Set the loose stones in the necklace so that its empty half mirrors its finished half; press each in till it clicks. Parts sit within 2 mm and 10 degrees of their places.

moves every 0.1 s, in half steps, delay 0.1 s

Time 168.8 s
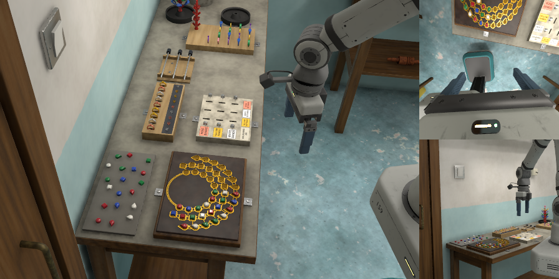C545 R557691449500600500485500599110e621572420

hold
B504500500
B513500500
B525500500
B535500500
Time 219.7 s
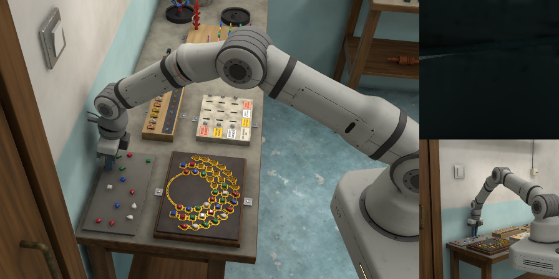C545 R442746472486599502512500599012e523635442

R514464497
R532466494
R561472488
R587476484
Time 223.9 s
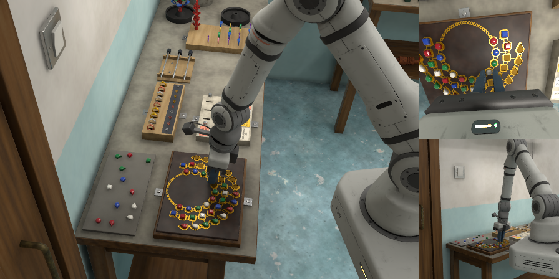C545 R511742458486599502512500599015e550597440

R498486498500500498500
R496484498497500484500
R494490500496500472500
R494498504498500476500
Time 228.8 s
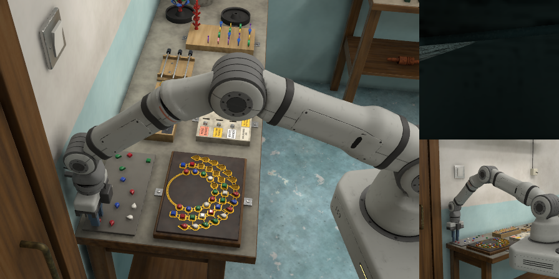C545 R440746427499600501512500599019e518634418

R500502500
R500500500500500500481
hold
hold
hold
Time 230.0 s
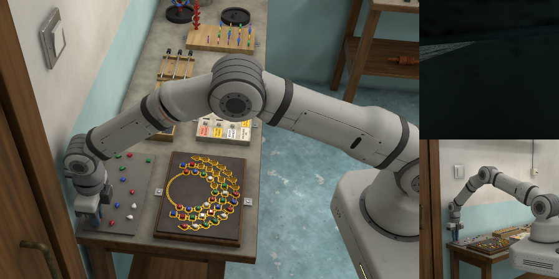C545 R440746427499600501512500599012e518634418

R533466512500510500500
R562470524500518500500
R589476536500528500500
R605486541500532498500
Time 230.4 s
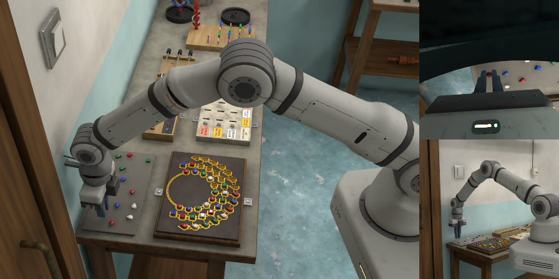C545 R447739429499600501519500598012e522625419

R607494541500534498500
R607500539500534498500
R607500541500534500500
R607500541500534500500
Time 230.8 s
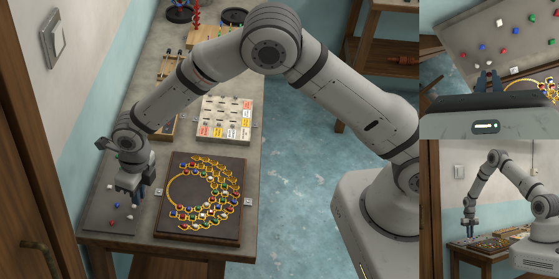C545 R468737437499600501541500591012e531611424

R605498541500534498500
R605500541500534498500
R605500541500532498500
R605500541500532498500
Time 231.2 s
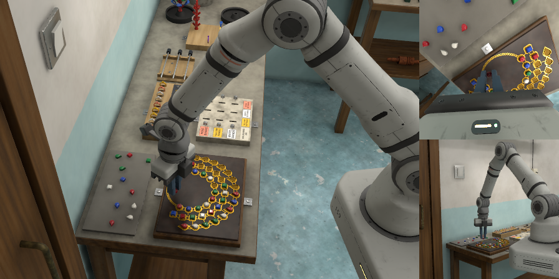C545 R492737446499600500564500577012e543600431

R601500540500532498500
R578506529500526500500
R549510519502516500500
R521510509
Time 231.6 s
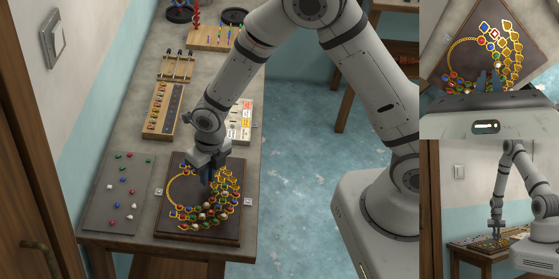C545 R509738452499600500577500564012e549596435

R506504504
hold
hold
hold
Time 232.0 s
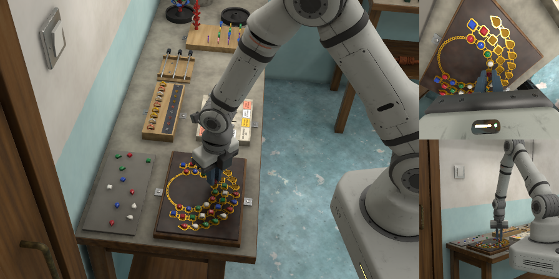C545 R512739453500600501579499562012e549596436

R500508500
R500516500
R500518500
R498516500
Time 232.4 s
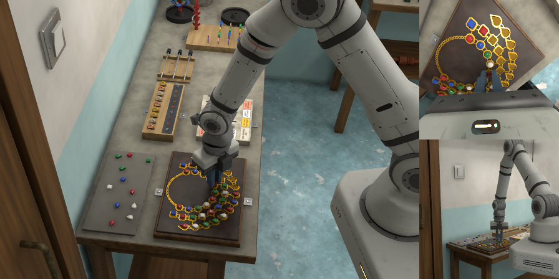C545 R512741453500600501578499562012e547598436

R500514500
R500518500
hold
hold
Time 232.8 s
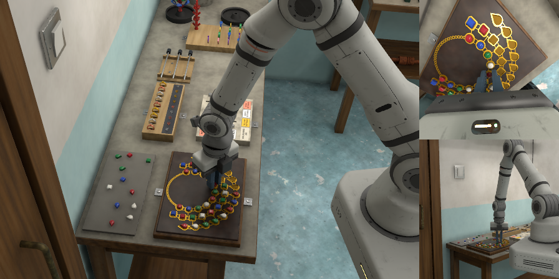C545 R512742453500600501578500562012e547598437

R500506502
R500496502
R500494500
hold
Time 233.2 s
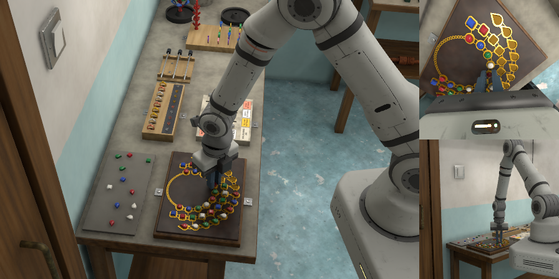C545 R512742453500600501579500562012e547598437

R500498500500500500500
hold
hold
R500502500
R500506500500500500510
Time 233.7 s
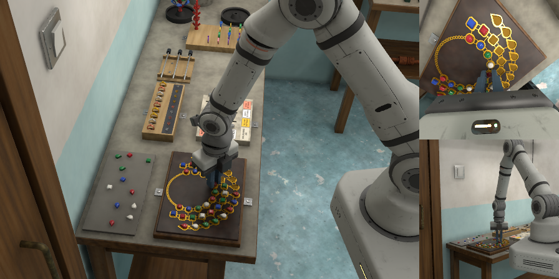C545 R512741453500600501579500562012e547598436

R500506500500500500503
R500500500
R500492500
R500482500
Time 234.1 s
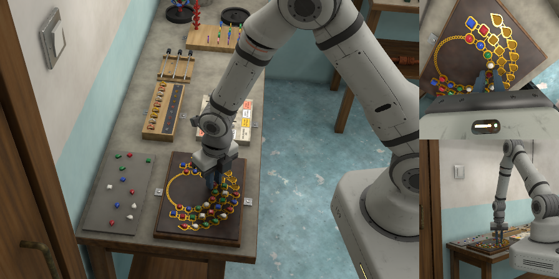C545 R512742453500600501579500562019e547598437

R502484498
R504492498
hold
hold
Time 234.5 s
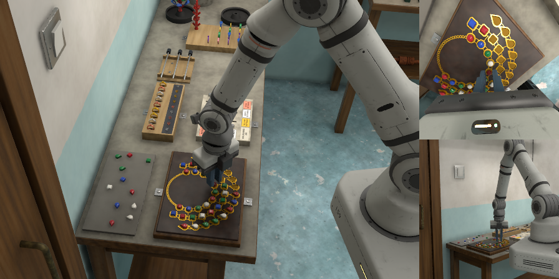C545 R512739453500600501579500562015e549596436

R500500498500500500485
hold
R500500500
hold
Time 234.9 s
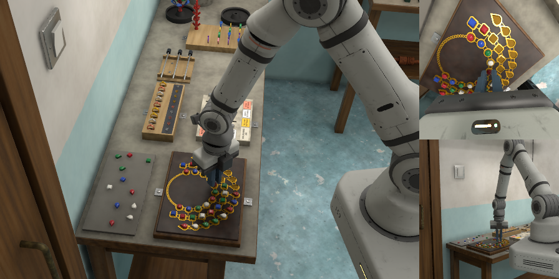C545 R512739452500600501579500562006e549596436

hold
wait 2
R500504500
R500510500
R500514500
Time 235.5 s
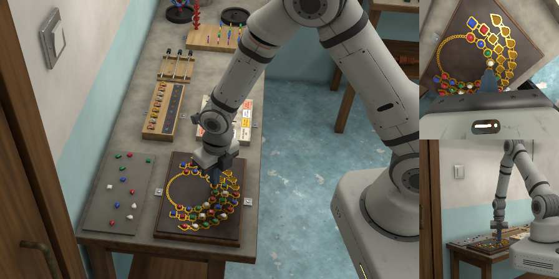C545 R512740452500600501579500562000e548597436

R500516500
R500522500
R500528500
hold
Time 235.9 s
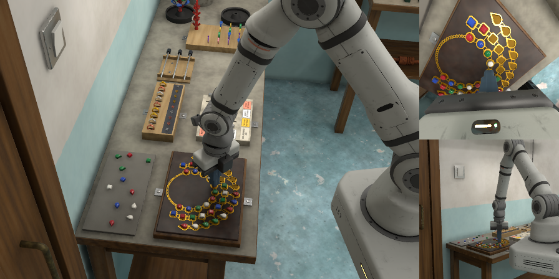C545 R512741452500600501579500562000e547597436

hold
R500514500
R500500500
R500488500
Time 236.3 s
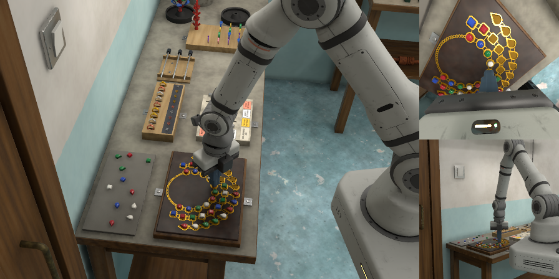C545 R512741452500600501579500562000e548597436

R498478500
R486478499500496500500
R464490500500488500500
R430498501500478500500
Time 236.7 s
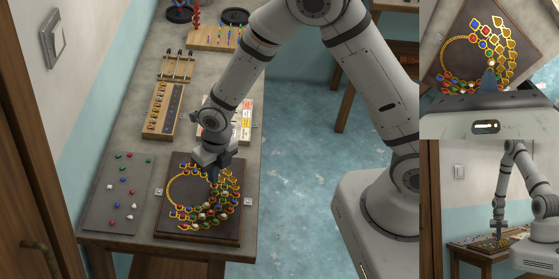C545 R509737453500600501576500564000e549596435

R402500498500468500500
R386500497500462502500
R382500498500462502500
R382500500500462500500
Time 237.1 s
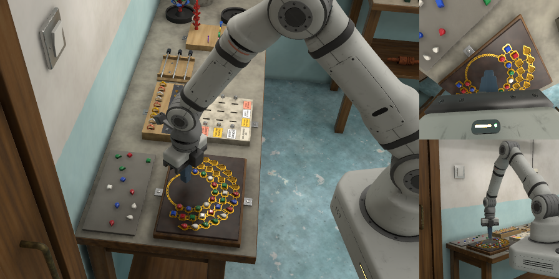C545 R488737453500600501559500581000e540603434

R384500499500462500518
R384504497500462502500
R384506497498462502500
R384514497500460502500
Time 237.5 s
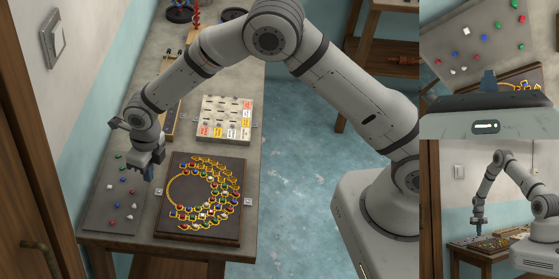C545 R467738453500600501539499592003e533612433

R388524499500462500500
R414530500500472502500
R444528500500482502500
R476516502
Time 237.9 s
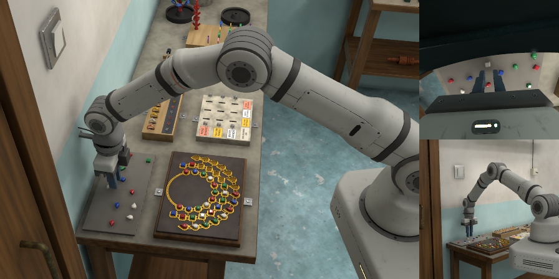C545 R447743453500600500516500599018e522629432

hold
R500500500
hold
hold
R500508500
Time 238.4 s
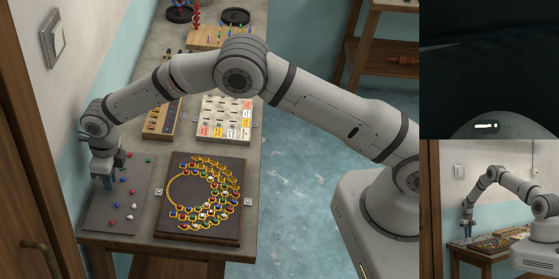C545 R445744453499600501514500599018e520633432

R500514500
R500514500
hold
hold
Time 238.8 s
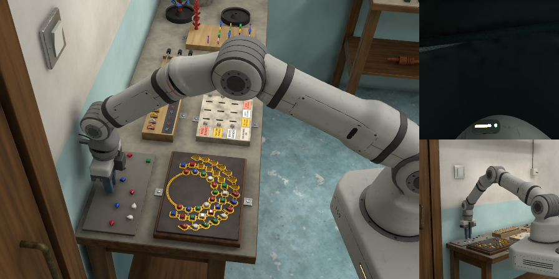C545 R445746453499600501514500599018e520634433

R500500502500500500482
hold
hold
hold
hold
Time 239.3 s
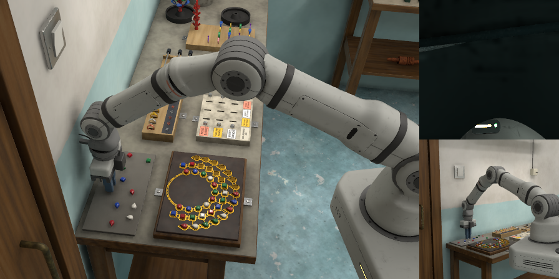C545 R445746453499600501514500599012e520635433

hold
R502486500
R504472500
R516464503
R535466508
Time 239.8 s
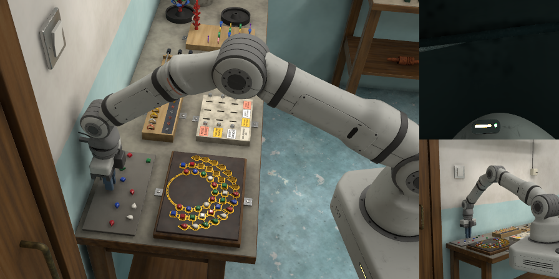C545 R445744453499600501514500599011e521633433

R565470516
R594476522500498500500
R612486525
R616494527
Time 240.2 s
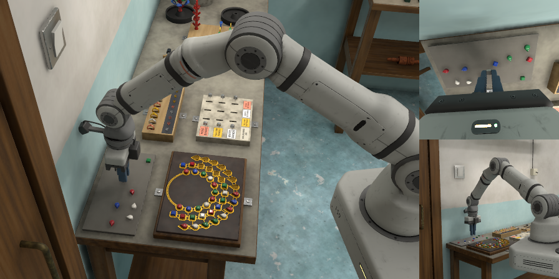C545 R457738456499600501514500599011e527620434

R614500525
R614500527
R614500527
R612498527500498498500
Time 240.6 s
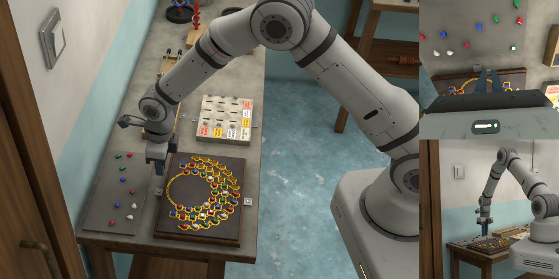C545 R480737460499600501513500599011e538608437

R612500525
R608500525502500498500
R583506519
R553510513
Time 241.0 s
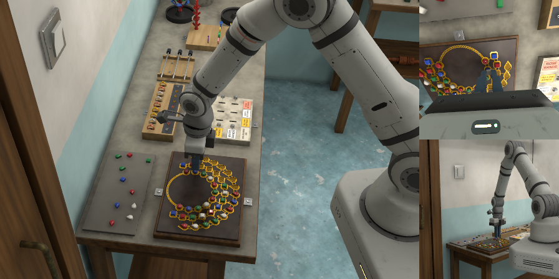C545 R503737465499600501513499599011e547600441

R522510505
R508504501
hold
hold
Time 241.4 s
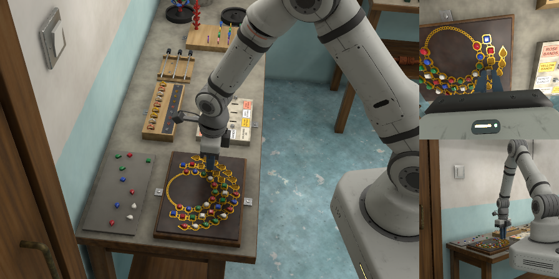C545 R510739467500600501513499599011e549598443

hold
R498508500
R500516500
R500520500
R500516500
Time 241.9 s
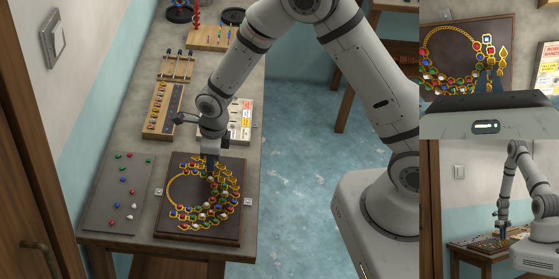C545 R510740466500600501513499599011e549599444

R500514500
R500516500
R500518500
R500514500
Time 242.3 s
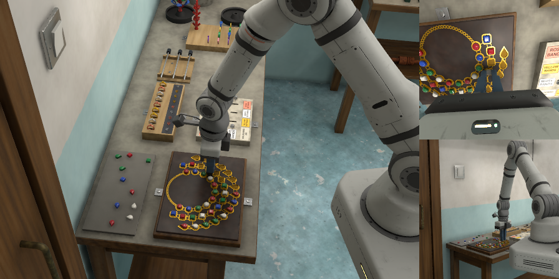C545 R510742467499600501513499599012e548601444

R500506500
R500496500
R500494500
hold
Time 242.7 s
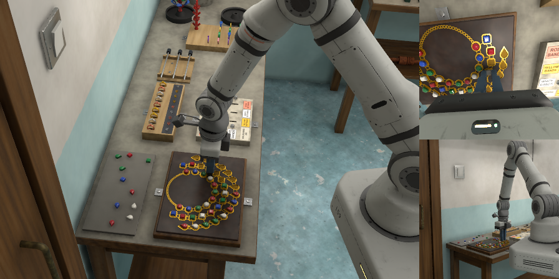C545 R510742467500600501513499599011e548600444

hold
R500494500500500500510
R500494500500500500504
R500488500
